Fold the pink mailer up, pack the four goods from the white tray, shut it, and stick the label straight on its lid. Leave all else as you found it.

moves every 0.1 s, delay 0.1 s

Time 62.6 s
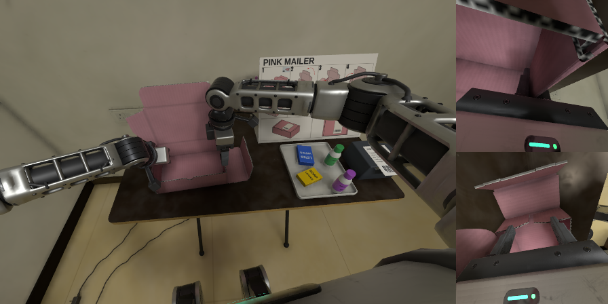C550 R498613340499600500517500401073e565548316 L442625343491584553401500483011e396559267 E488550

L498506502502500501500
L499509502502500501500
L499513502503499501500
L499516502
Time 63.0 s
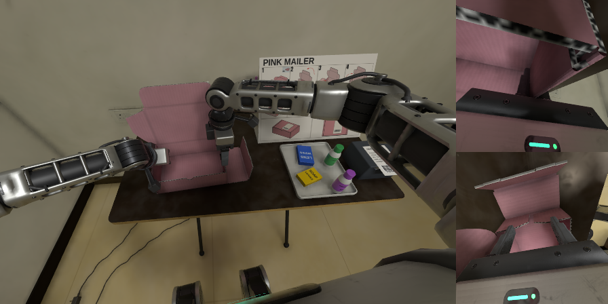C550 R498613341499600500517500401073e565548316 L442625343491583556401500483010e396560266 E488550

L499518501502500500500
L499520501
hold
hold
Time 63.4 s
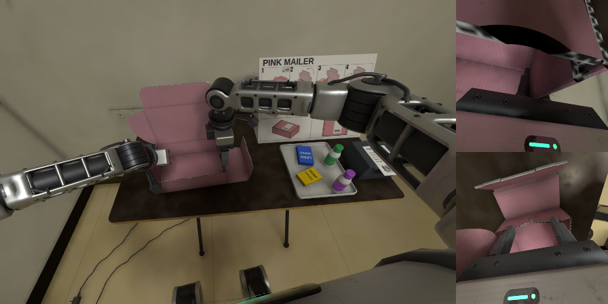C550 R498613341499600500517500401073e565548316 L441625344490581557402500482009e396560266 E488550

hold
hold
hold
hold
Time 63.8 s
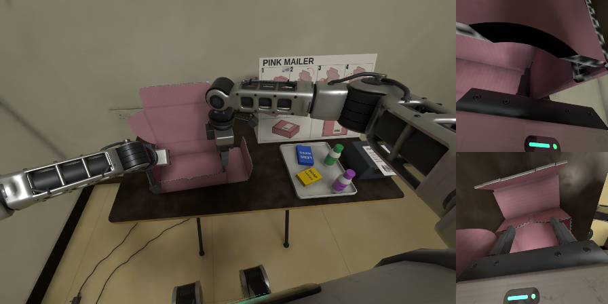C550 R498613341499600500517500401073e565548316 L441625344490581557402500482009e396561266 E488550

L500520501
L500521501e503505500
Le503505500
hold
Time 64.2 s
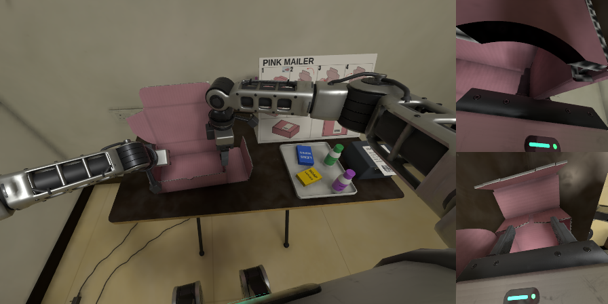C550 R498613341499600500517500401073e565548316 L441626344490582557402500482009e396560267 E488550

hold
hold
hold
L499503502499500500500
hold
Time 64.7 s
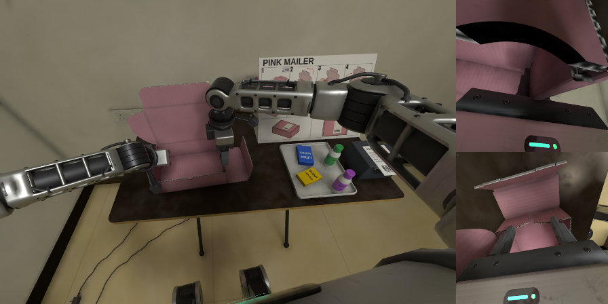C550 R498613341499600500517500401073e565548316 L441626344490582557402500482009e396560267 E488550

R503516499
hold
L500502501500500500500
hold
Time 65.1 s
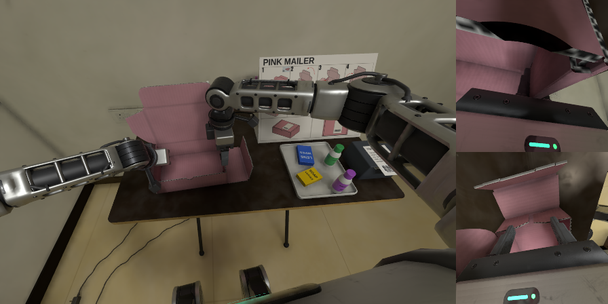C550 R498613340499600500517500401073e565548316 L442626343490583555402500483009e396559267 E488550

hold
hold
hold
R503502499 L500501502500500500521
R504488499499502499500 L500503502501500500500
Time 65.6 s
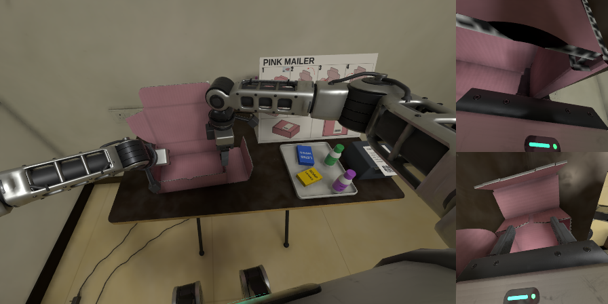C550 R498613340499600499517500401073e565548316 L442626343491583554401500483009e396559266 E488550

R506477502501512502500 L499512502503499501500
R512475505503523505500 L499522500504500501500
R520485510503528506500 L498523499
R525495514503529506500
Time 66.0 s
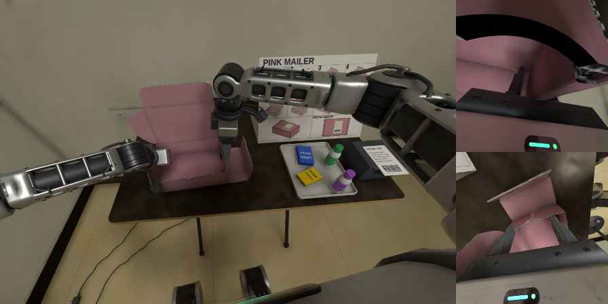C550 R502604341495600503494503400074e570545316 L442626344491581558401501483030e396560267 E488550

R527501515503529506500 L498516498
R527501514503529507460 L497508499
R527501514503529506460e529499488 L498507499
R528501514504529506461 L498507500
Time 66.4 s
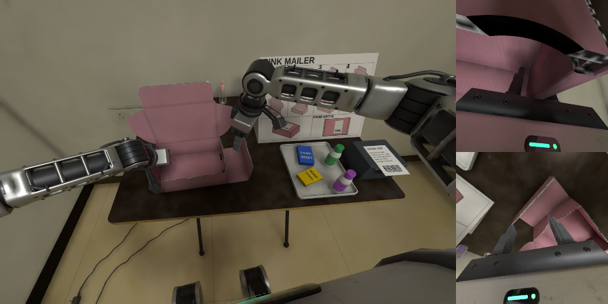C550 R514603347488599511451504413053e584546310 L442626343491583555401500483030e396559266 E488550

R527503514504529506500
R526507513503529506500
R519516510503529506500
R511525508504529506500
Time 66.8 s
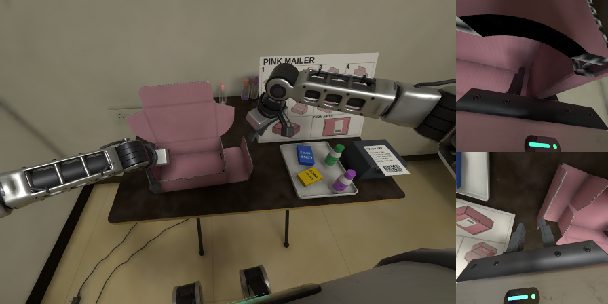C550 R526604352487596523418502443030e595546305 L442625343491582556401500483030e396560266 E488550

R504530505504529506500
R500532503504527506500
R496539501502517504500e492517499
R493542500
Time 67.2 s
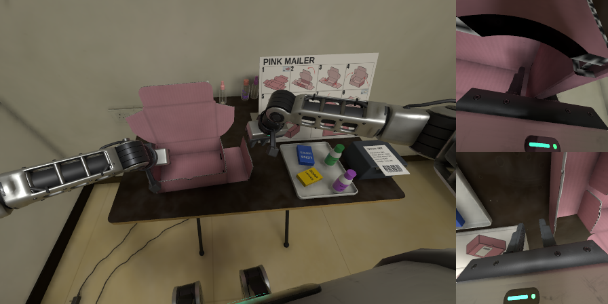C550 R527618354490594533402496479030e596553302 L442625343491582557401500483030e396560266 E488550

R485528498
R479510496
R484495498500499503500
R491487499499497507500
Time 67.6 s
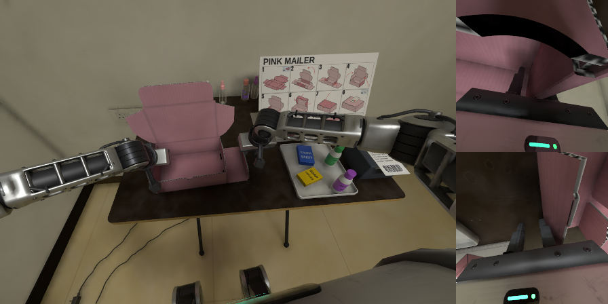C550 R522627353490594533402496482029e590559303 L442625343491582557401500483030e396560266 E488550

R490483499498495512500
R487482499497494516500
R482482498497493518500
R478482497497493518500
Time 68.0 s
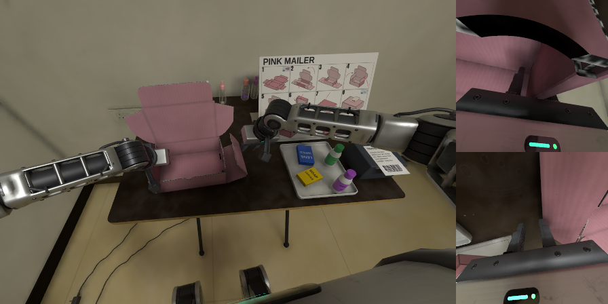C550 R519620353471591529405478476029e594557302 L442625343491582557401500483030e396560266 E488550

R475485496497493517500
R474489496497493517500
R476492496496493517500
R478493496497493516500e499505498
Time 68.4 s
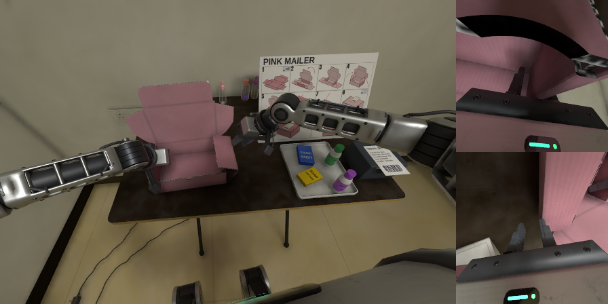C550 R509613352447582521417454469030e597557300 L442625343491582557401500483030e396560266 E488550

R479492497498496511500
R480492497499498506500
R478495497
R479499497
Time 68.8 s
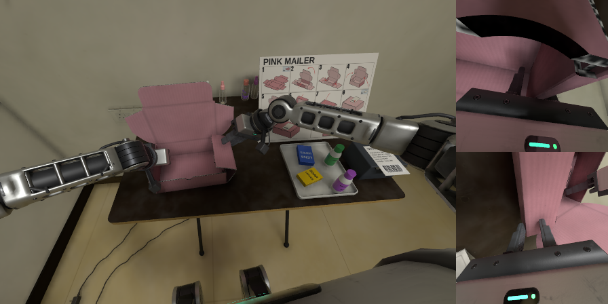C550 R501610351435574516426442466030e595559300 L442625343491582557401500483030e396560266 E488550

R486501498
R495502500
hold
R499501500
